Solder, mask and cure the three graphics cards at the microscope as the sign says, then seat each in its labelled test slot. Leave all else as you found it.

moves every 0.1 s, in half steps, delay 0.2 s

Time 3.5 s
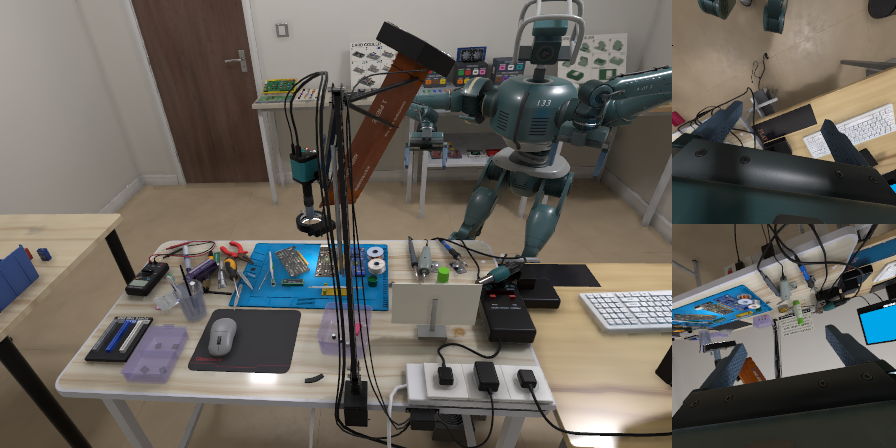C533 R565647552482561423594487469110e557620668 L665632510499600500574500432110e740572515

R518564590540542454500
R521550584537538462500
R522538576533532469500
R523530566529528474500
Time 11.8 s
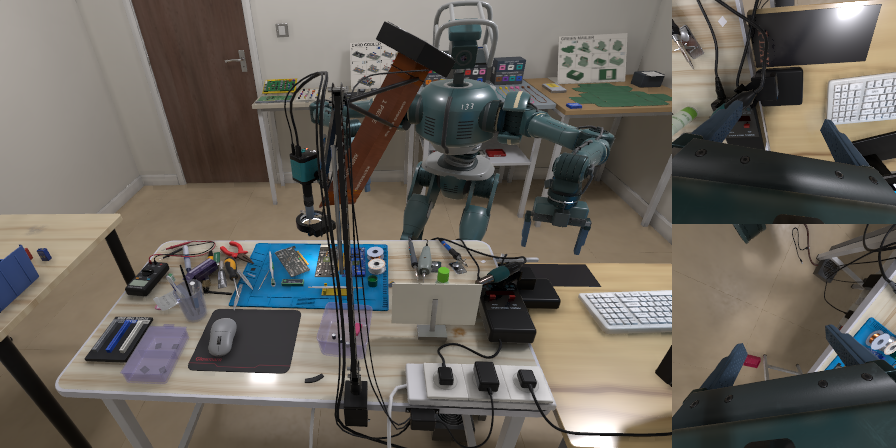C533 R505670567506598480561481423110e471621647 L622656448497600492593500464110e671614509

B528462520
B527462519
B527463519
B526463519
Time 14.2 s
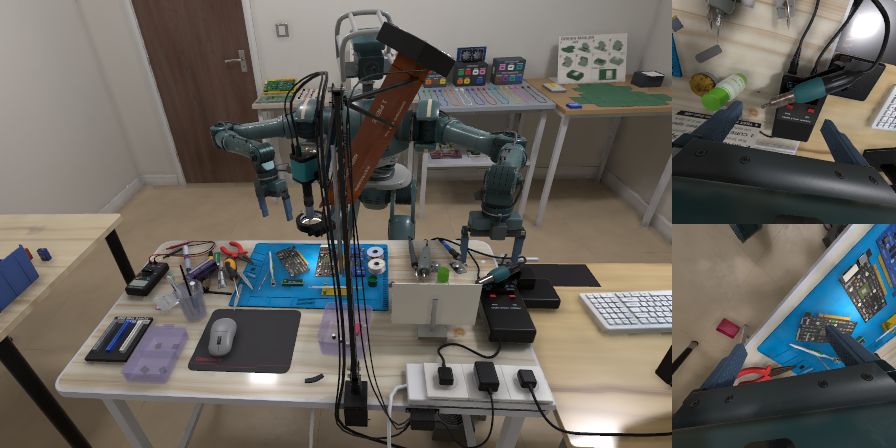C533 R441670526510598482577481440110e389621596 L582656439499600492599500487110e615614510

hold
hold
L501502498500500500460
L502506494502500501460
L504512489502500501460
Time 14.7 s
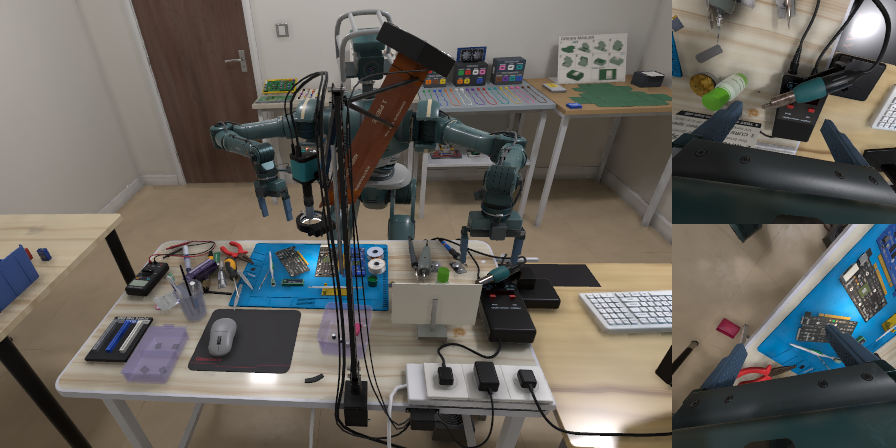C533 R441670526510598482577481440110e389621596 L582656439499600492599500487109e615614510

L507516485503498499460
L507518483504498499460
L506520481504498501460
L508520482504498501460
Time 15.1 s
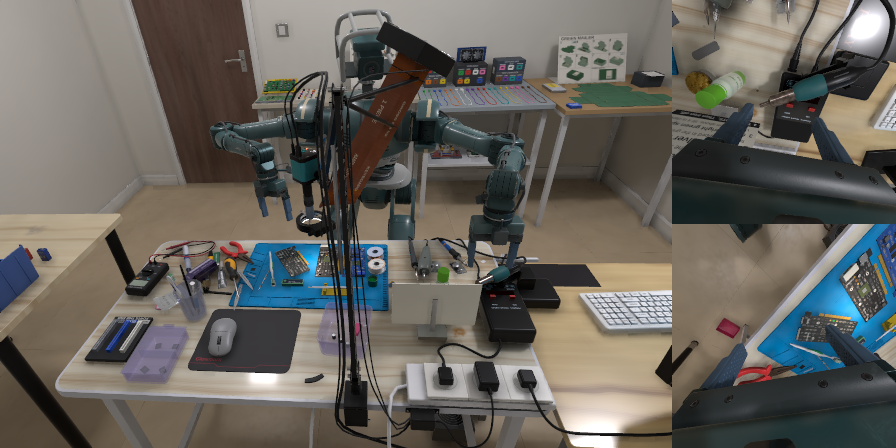C533 R441670526510598482577481440110e389621596 L583659436499600494599500488073e611615508

L508518482503500499465
L508518482503500499500
L508520482504498501500
L505526485
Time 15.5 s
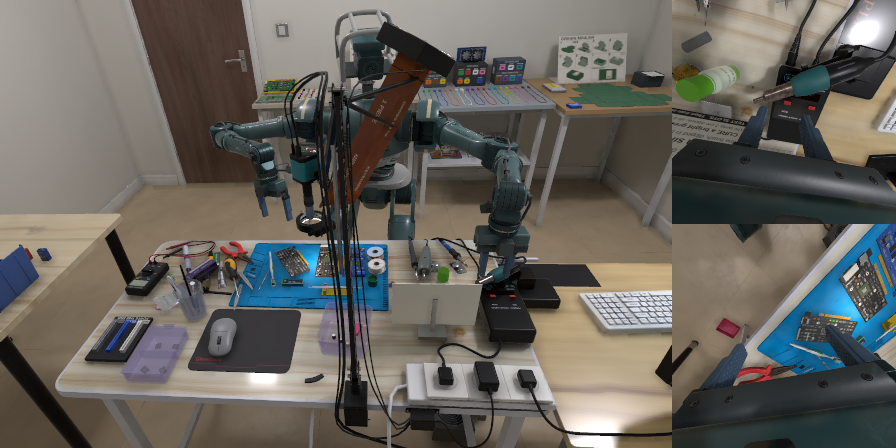C533 R441670526510598482577481440110e389621596 L585663432499600497599501489037e605616505

L504534489503500499500
L502544492
L501552498500500500500
L501548503
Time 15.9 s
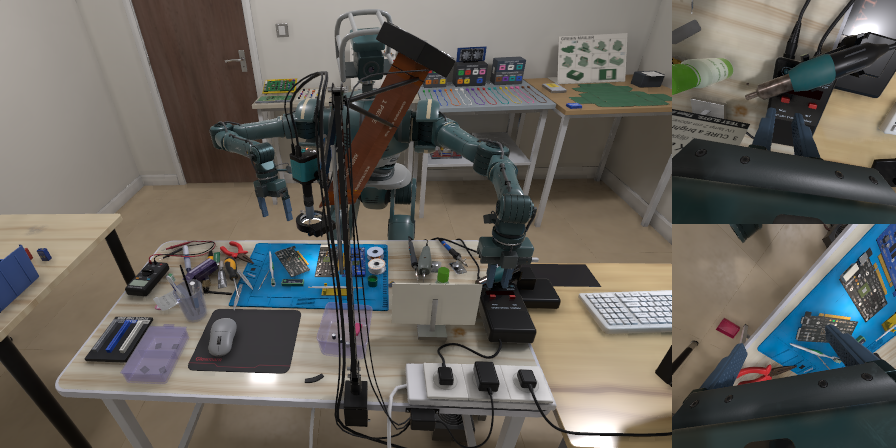C533 R441670526510598482577481440110e389621596 L586670429498600499599501489024e599619503

L501538503
L498526499
L500516500
hold
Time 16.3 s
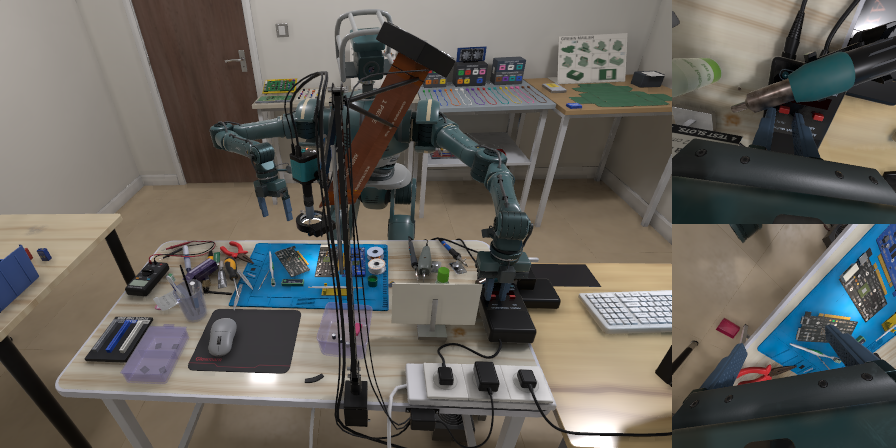C533 R441670526510598482577481440110e389621596 L586680429498600499599502490024e600624503

hold
L500502500
L500498500
L500496500
hold
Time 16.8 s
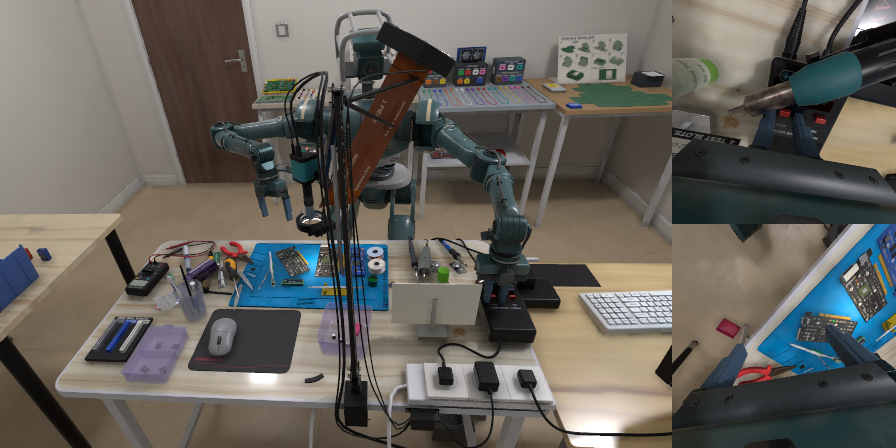C533 R441670526510598482577481440110e389621596 L586680429499600499599501490024e600624503

hold
L500500500500500500476
hold
hold
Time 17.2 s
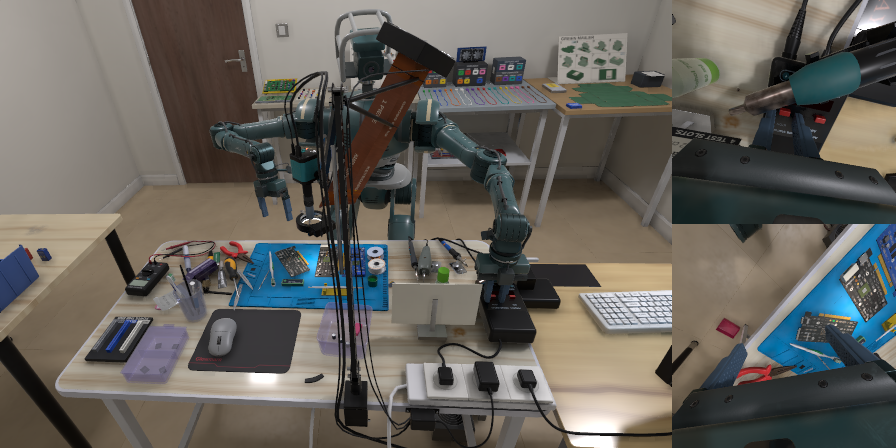C533 R441670526510598482577481440110e389621596 L586680429498600499599502490022e600623503

hold
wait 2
L503504499
L501510498
L502518494498500499500
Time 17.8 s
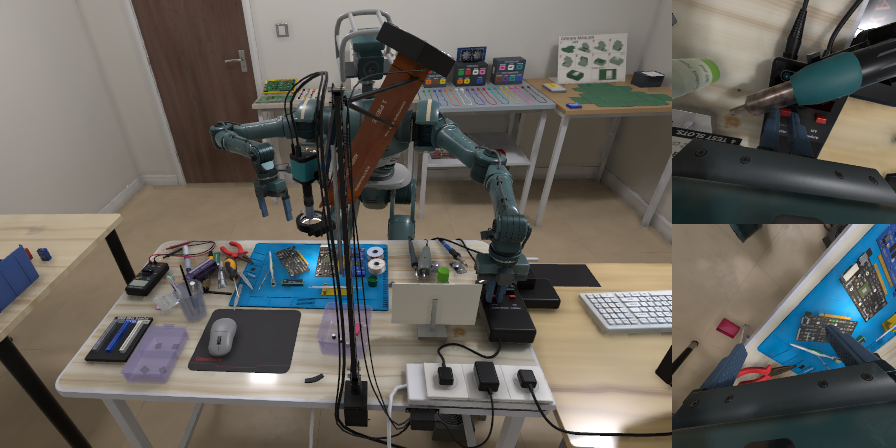C533 R440670526510598482577481440110e388621596 L586680429498600499599502489013e600623503

L500518487494500500500
L500518479489498501500
L499518477489500501500
L500514481491500501500
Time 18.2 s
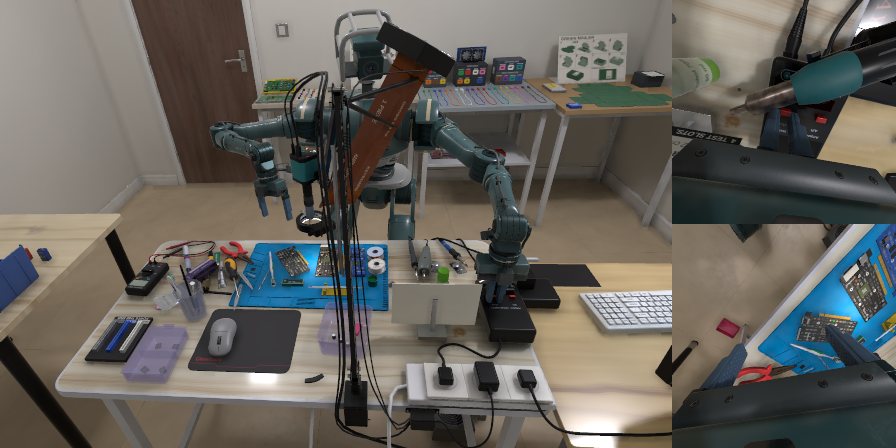C533 R440670527511598482577480440110e389621596 L586680428498600497599502490013e599624503

L501508490
L503502499
L503500499498500499500
hold
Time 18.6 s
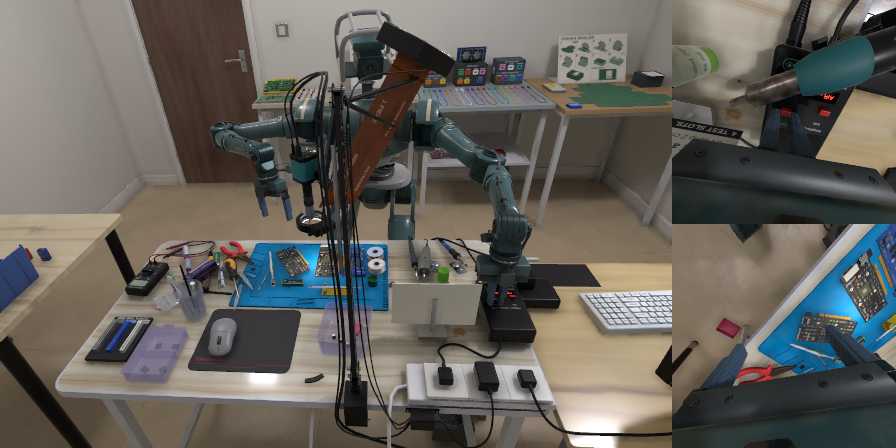C533 R440670527510598482577480440110e388621596 L586680426497600493599502490013e601624504

hold
R501504496 L501500498500500500511
R502508492 L503496499
R504514487500498500500 L500480500
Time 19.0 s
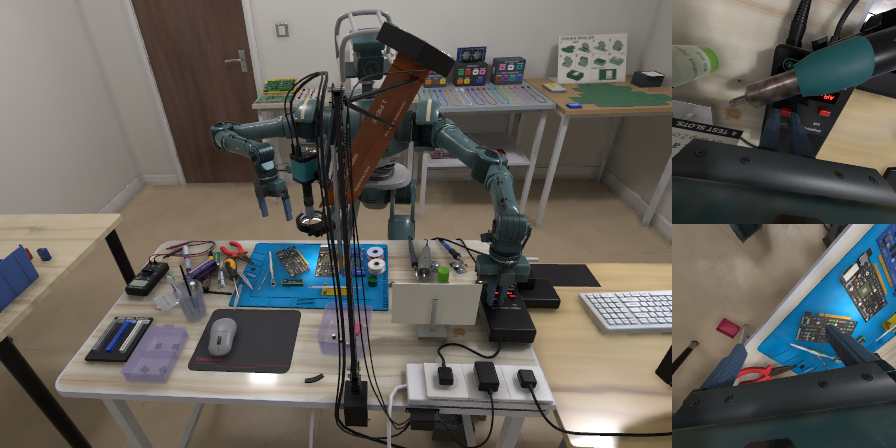C533 R440670526510598482577480440110e389621596 L586680426497600493599502490014e601624504

R508520482500496500500 L499464502
R507522479 L496448507498500499500e518472504
R507524477500498500500 L489438515498500499505e529468509
R507522477500496500500 L473442533496500501500e546476519
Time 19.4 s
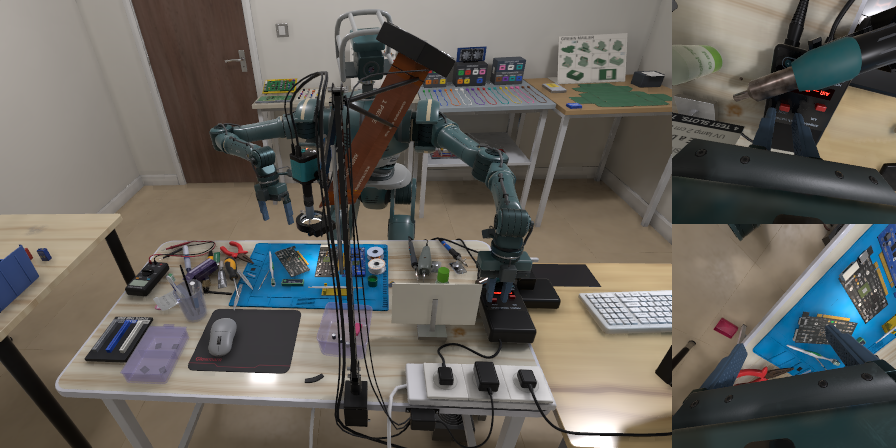C533 R442673523511598482578481441110e389622592 L586674426498600493599502490024e603620504

R507520479 L454458552494500500500
R504514487 L442476570491500501500
R502510492 L436490582487500502500
R502506494 L435504591484498503500
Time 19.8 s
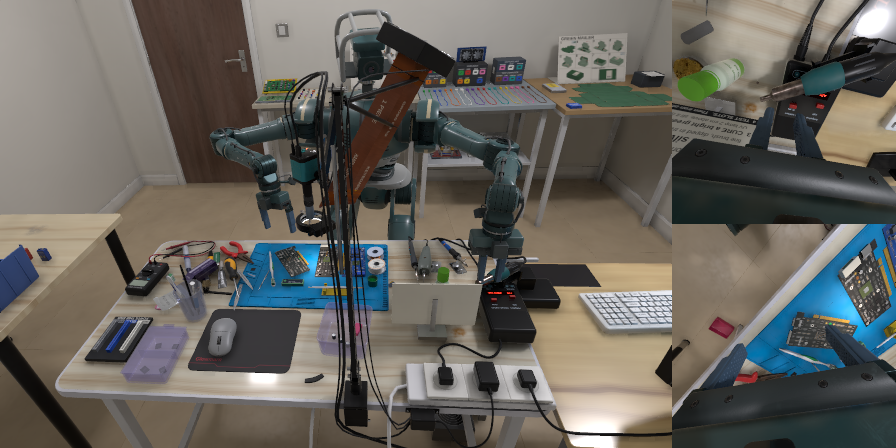C533 R443678518511598483579481442110e390624587 L578663435498599488599501490029e614617510

L437516598482498503500
R500500500 L440524603479498502500
L440524603478496503500e528504524
L442526603478496503500
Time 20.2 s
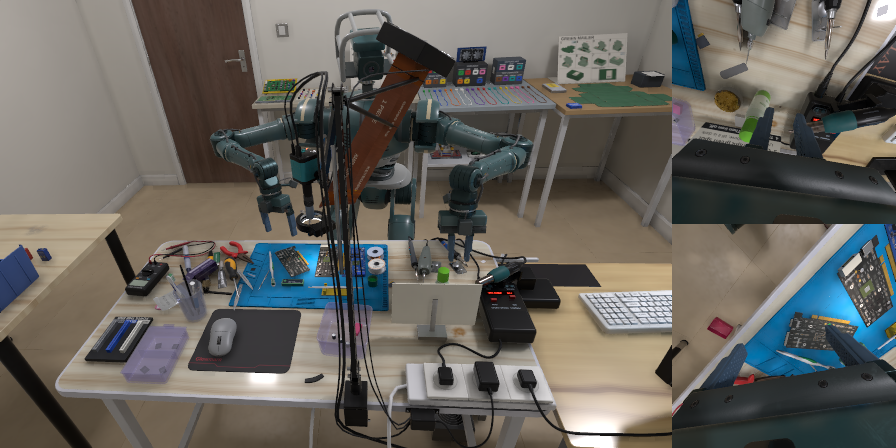C533 R444679517511598482579481442110e391624586 L565664456497597474600501491029e626620517

L444530602479498502500
L452538598480500502500
L461544588482500503500
L474540567487498502500
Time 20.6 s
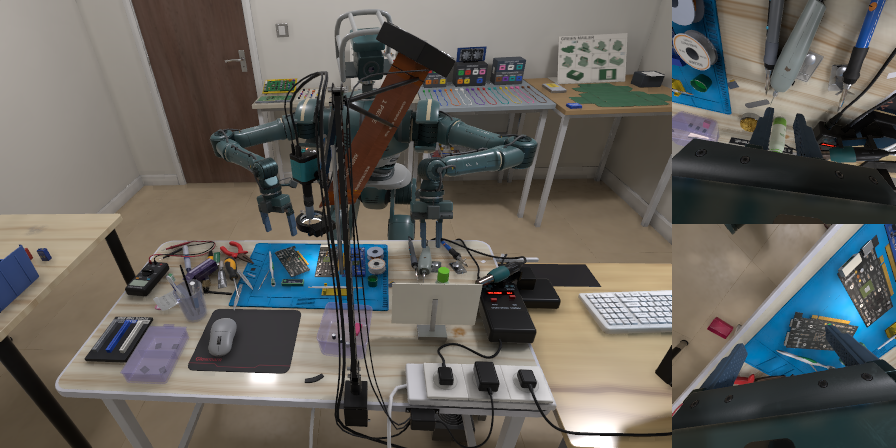C533 R444679517511598482579481442110e391624586 L552670478496591458600501493029e627622519

L484530545491500501500
L493518523
L498506508
hold
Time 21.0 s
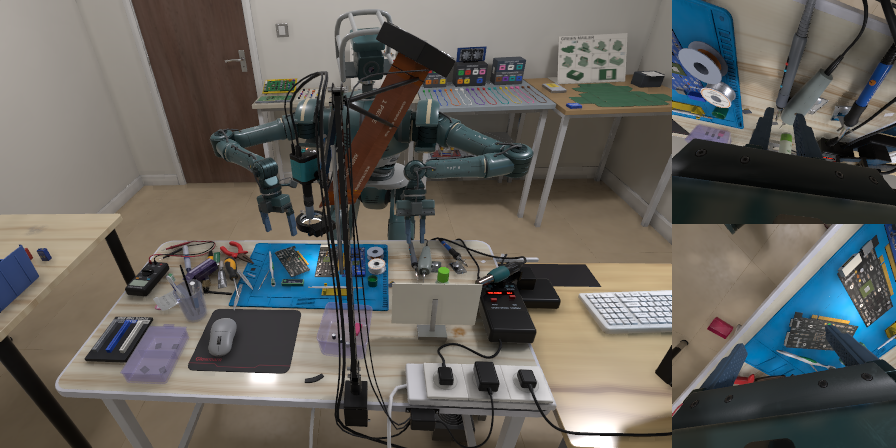C533 R444679517511598482579481442110e391624586 L547678492495586449600502493029e625627518

hold
L501510504500500500497
L500522513500500500497
L500534521
